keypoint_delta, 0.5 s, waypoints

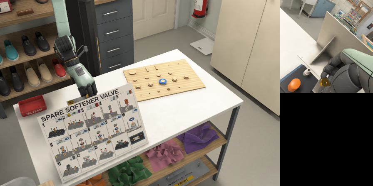R -257 887 999, -1 100 0, 64 1 -77, 18, tips 20 37 148, 31 75 149, 7 74 150, -14 49 71. Base. Camera 1042, -1 66 75, 100 1 0

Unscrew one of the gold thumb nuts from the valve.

R499500498502501472500500529t500518495i499492497m500492497r500503496 B500500500
